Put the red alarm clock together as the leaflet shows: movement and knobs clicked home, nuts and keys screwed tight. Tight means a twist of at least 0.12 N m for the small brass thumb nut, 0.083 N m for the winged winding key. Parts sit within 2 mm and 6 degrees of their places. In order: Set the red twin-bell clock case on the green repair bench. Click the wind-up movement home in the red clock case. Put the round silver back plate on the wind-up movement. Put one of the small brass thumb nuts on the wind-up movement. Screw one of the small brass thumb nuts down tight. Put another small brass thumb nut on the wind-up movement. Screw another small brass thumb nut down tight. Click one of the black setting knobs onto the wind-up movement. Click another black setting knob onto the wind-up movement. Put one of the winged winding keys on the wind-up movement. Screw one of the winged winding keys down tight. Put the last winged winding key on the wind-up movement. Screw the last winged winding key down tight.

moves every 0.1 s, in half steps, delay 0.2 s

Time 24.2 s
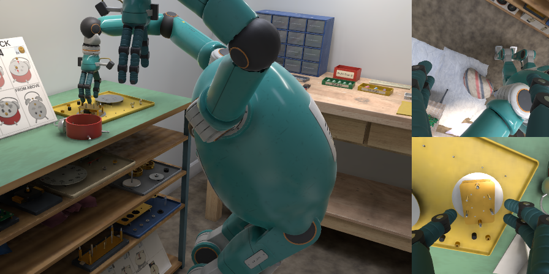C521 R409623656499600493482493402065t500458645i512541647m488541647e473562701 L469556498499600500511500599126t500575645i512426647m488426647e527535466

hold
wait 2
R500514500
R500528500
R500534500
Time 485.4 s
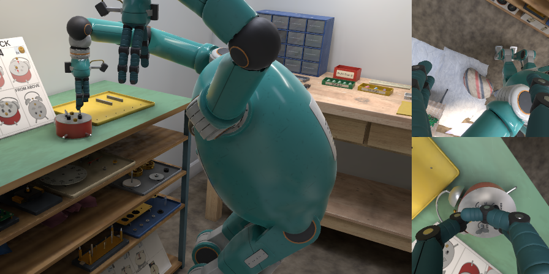C521 R411616614500600500563500422000t500484646i512486625m488515647e451571676 L469556498499600500511500599126t500575645i512426647m488426647e527535466

R496500501502386500500e498502498
R494500501502388500500
R494500501500388500500
R494500499500388500500
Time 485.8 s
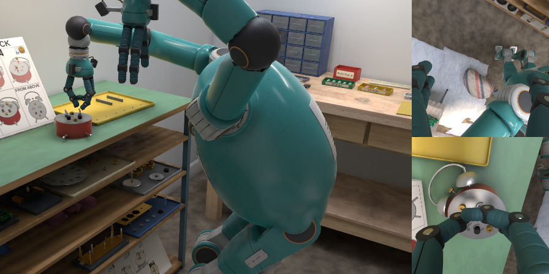C521 R410616615500600500600500494000t500484646i512486625m488515647e450572675 L469556498499600500511500599126t500575645i512426647m488426647e527535466

R496500497500388500500e498504498
R497502496500396500500
R498510498500434500500
R498518500500474500500
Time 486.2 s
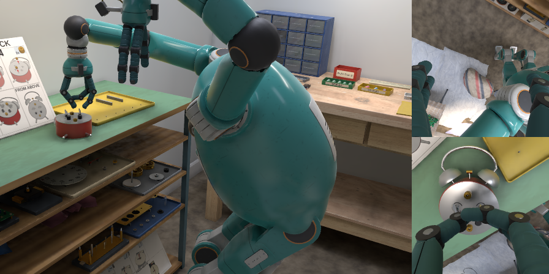C521 R409616614500600500573500568000t500484646i512486625m488515647e450574675 L469556498499600500511500599126t500575645i512426647m488426647e527535466

R500518502
R500510500
hold
hold
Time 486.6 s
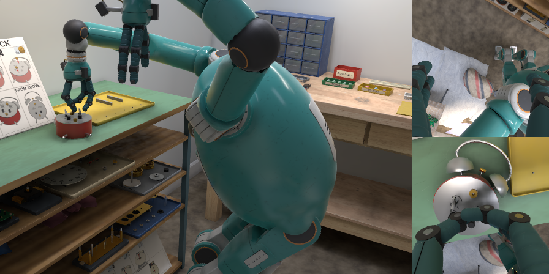C521 R409619614500600500565500576000t500484646i512486625m488515647e449576675 L469556498499600500511500599126t500575645i512426647m488426647e527535466

hold
Rt500515494m500488495
Rt500517493
Rt500516493m500488495
Rt500514493m500489494
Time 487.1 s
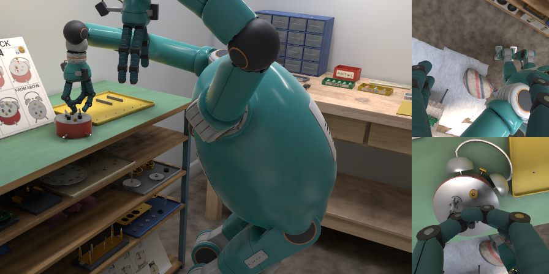C521 R409619614500600500565500576000t500492643i512488625m488506643e449576675 L469556498499600500511500599126t500575645i512426647m488426647e527535466

Rt500514493m500489494
hold
Rt500513494
Rt500512494
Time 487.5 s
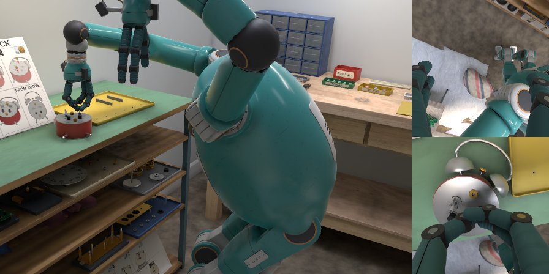C521 R409619614500600500565500576000t500496641i512489626m488503641e449576675 L469556498499600500511500599126t500575645i512426647m488426647e527535466

hold
Rt500511494
Rt500510494
Rt500510495
R500502500500502500500t500514493
R500506500500512500500
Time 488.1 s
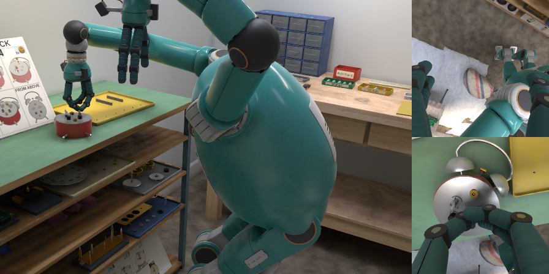C521 R409619614500600500565500576000t500496642i512488626m488503642e449576675 L469556498499600500511500599126t500575645i512426647m488426647e527535466

R500510500500528500500
R502510502500560500500e502496502
R503510504500592500500m500489494e505494509
R505510505500608500500m500488494e503496506
